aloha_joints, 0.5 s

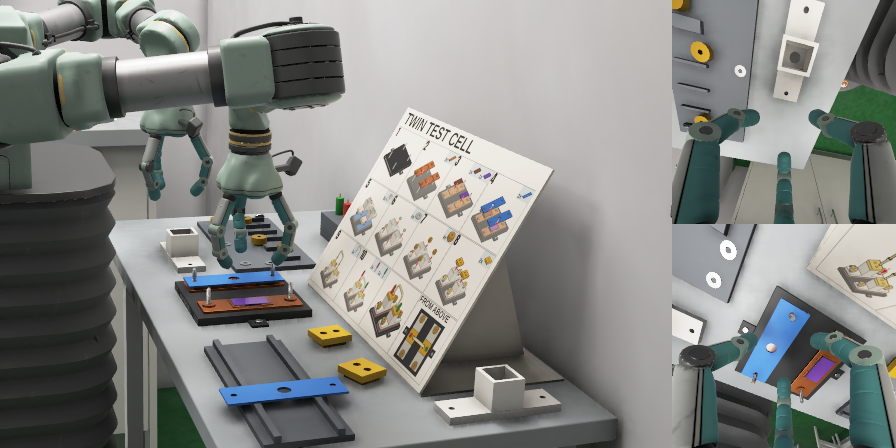R joints 100 21 -105 116 -113 90 -23, 407 -46 63, 0 0 -100, 0 -100 0, 68, tips 0 -42 147, 36 21 146, -36 21 147. L joints 102 53 -100 137 -118 102 -85, 345 222 99, 0 0 -100, -72 -69 0, 64, tips 0 40 147, 34 -20 147, -34 -20 147. Torso joints 340. Base. Camera 10 -1537 535, 32 91 -27, 95 -32 4
[1.779, 0.930, -1.737, 2.400, -2.052, 1.788, -1.482, 0.45, 0.000, 0.040, 0.147, 0.034, -0.020, 0.147, -0.034, -0.020, 0.147, 1.747, 0.362, -1.833, 2.022, -1.978, 1.570, -0.401, 0.48, 0.000, -0.042, 0.147, 0.036, 0.021, 0.146, -0.036, 0.021, 0.147, 0.340, 0.000, 0.000, 0.000]

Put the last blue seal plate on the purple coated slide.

[1.779, 0.929, -1.737, 2.400, -2.052, 1.789, -1.481, 0.45, 0.000, 0.040, 0.147, 0.034, -0.020, 0.147, -0.034, -0.020, 0.146, 1.764, 0.441, -1.846, 2.077, -1.978, 1.569, -0.427, 0.51, 0.000, -0.044, 0.147, 0.038, 0.022, 0.146, -0.038, 0.022, 0.147, 0.340, 0.000, 0.000, 0.000]
